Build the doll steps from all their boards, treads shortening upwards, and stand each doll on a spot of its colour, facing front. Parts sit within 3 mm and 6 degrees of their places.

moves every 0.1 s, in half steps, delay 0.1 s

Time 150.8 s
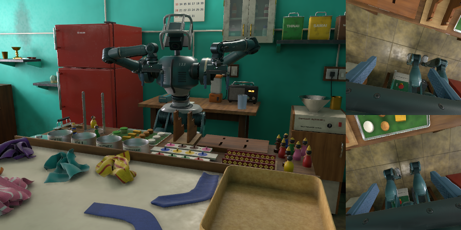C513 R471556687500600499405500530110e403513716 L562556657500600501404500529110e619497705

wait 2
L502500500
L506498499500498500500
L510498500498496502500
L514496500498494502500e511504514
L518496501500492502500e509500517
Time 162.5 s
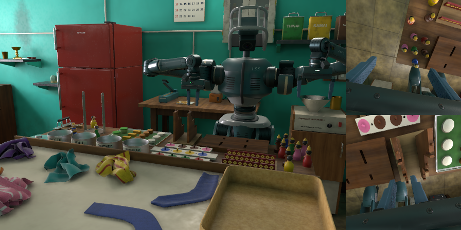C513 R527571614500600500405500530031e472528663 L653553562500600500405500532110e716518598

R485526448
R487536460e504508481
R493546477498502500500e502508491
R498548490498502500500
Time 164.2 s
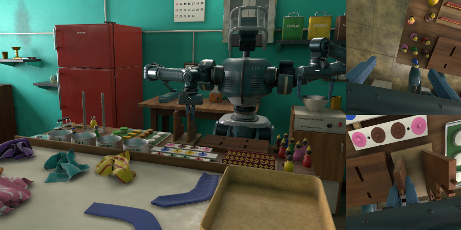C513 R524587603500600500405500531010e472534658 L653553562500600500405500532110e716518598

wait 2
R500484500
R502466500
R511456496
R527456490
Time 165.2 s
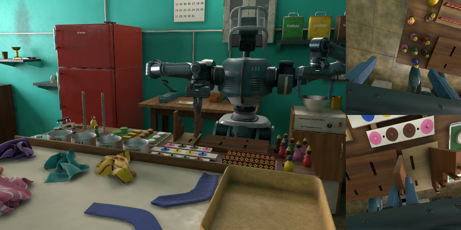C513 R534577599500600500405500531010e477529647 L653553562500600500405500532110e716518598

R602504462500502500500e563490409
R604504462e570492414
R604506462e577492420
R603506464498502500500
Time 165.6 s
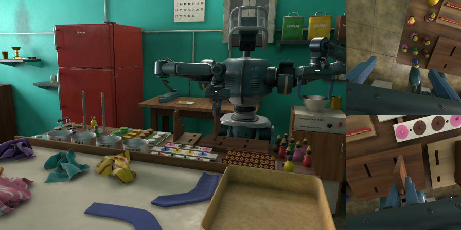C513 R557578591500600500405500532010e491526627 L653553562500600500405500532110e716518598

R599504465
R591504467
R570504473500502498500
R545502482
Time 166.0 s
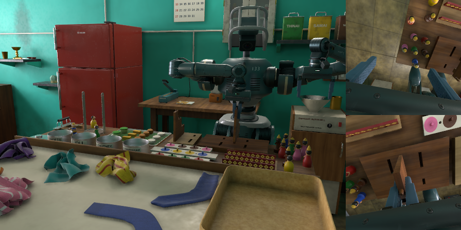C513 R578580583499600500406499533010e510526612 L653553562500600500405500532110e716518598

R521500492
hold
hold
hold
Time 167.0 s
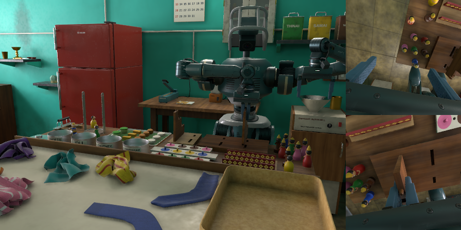C513 R585580580500600499406500534010e516526609 L653553562500600500405500532110e716518598

R505506493
R505508495
R504510497
R502510500
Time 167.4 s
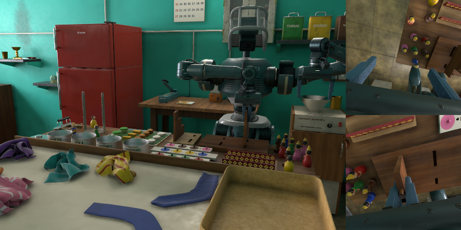C513 R587582579500600500406500534010e518527608 L653553562500600500405500532110e716518598

R500510500
R500510500
R500510500
R500510500
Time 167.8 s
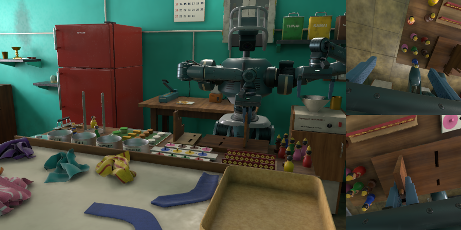C513 R587584578500600499406500534010e518528608 L653553562500600500405500532110e716518598

R500510500
R500510500
R500506500
hold
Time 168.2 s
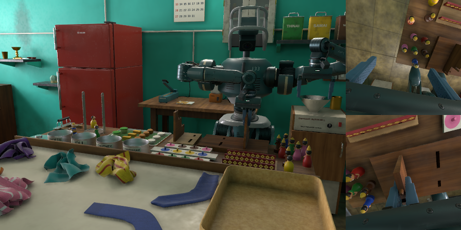C513 R587586578500600500406500534010e518530608 L653553562500600500405500532110e716518598

hold
R500500500
hold
hold
hold
R500500500500500500518
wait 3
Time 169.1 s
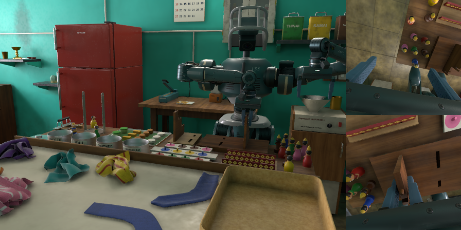C513 R587586578500600500406500534023e518530608 L653553562500600500405500532110e716518598

hold
hold
R500486500
R498466500
R498440500500500500503
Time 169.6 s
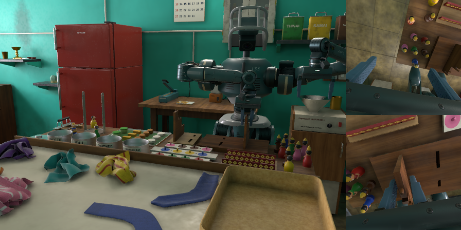C513 R587585578500600500406500534028e518529608 L653553562500600500405500532110e716518598

R496418501
R489412506
R477420515
R450448527
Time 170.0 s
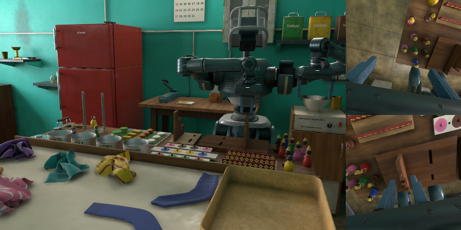C513 R585569579500600499406500534031e517521610 L653553562500600500405500532110e716518598

R428476538502498500500
R414496547
R408508550
R409512552e416512567
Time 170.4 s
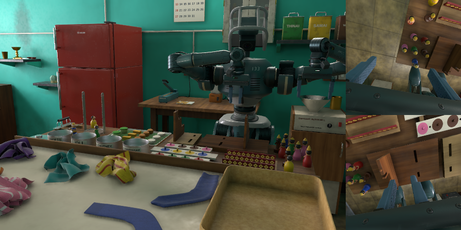C513 R571562587500600500406500533031e504519618 L653553562500600500405500532110e716518598

R409512552500498500500e423512573
R406512550e427518581
R406514550e433520588
R408514550
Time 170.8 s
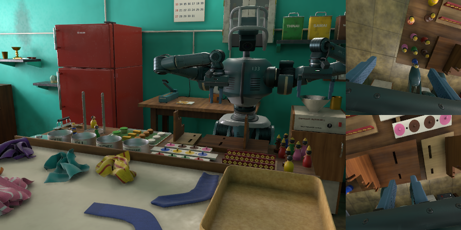C513 R551565598500600499405501532031e486523634 L653553562500600500405500532110e716518598

R406514550500498502500
R406514550
R408512550502498500500
R414512549
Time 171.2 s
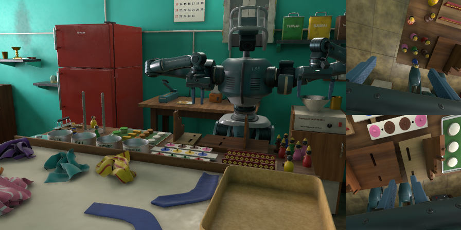C513 R530568609500600499405500531031e473529657 L653553562500600500405500532110e716518598

R421512543
R440508533
R459506521
R480502510
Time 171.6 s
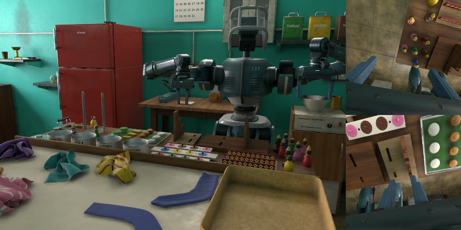C513 R513570619501600500405501531031e469533677 L653553562500600500405500532110e716518598

hold
hold
hold
hold
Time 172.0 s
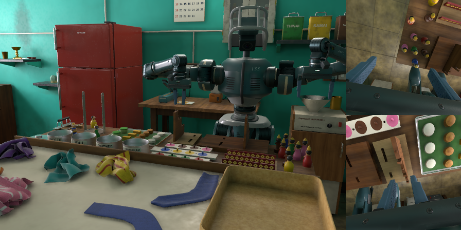C513 R510570620500600500405500531031e469534680 L653553562500600500405500532110e716518598

R498506488
R492514473
R487520458
R483526450e503498465
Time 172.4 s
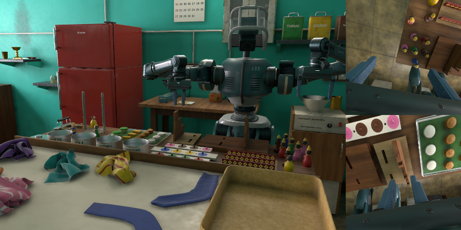C513 R510572617500600500405500531031e469534678 L653553562500600500405500532110e716518598

R485538458498500502500
R491546475
R498548490
R500542498
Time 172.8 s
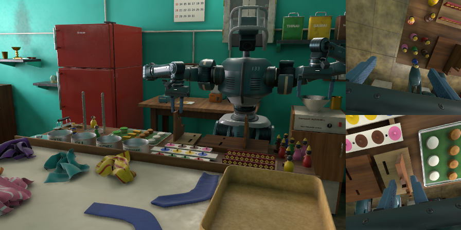C513 R507580609500600500405500531031e470535673 L653553562500600500405500532110e716518598

R500534500
R500522500
R500510500
hold
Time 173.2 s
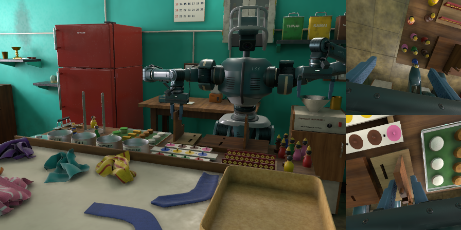C513 R507587608499600500405500531031e469538673 L653553562500600500405500532110e716518598

hold
R500500500500500500469
hold
hold
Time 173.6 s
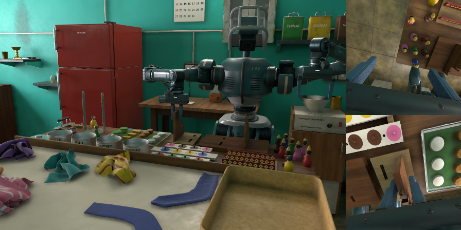C513 R507588608499600499405500531021e469538673 L653553562500600500405500532110e716518598

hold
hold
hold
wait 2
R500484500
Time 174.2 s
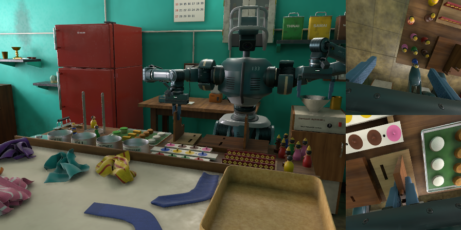C513 R507588608499600499405500531010e469538673 L653553562500600500405500532110e716518598

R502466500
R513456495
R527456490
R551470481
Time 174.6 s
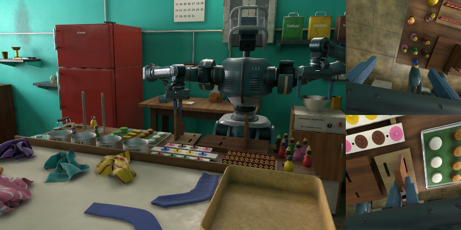C513 R509580608499600499405500531011e470536672 L653553562500600500405500532110e716518598

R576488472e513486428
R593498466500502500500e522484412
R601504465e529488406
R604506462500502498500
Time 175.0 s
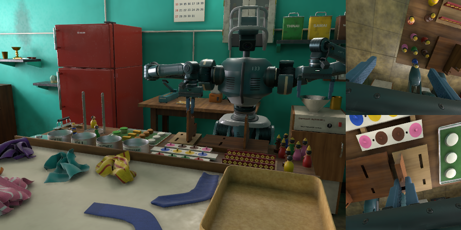C513 R526578601499600499405499532010e473533657 L653553562500600500405500532110e716518598

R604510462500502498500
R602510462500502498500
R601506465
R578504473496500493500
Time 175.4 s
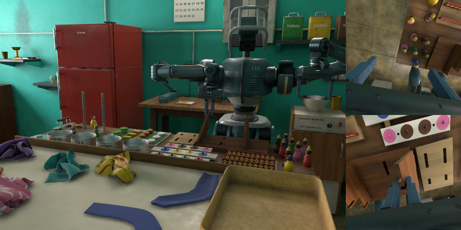C513 R548579593496600500406496534016e484532634 L653553562500600500405500532110e716518598

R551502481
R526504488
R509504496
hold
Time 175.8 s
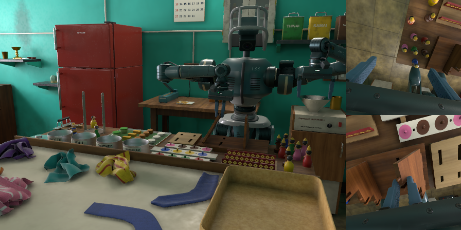C513 R557579590497600500406498534017e492531625 L653553562500600500405500532110e716518598

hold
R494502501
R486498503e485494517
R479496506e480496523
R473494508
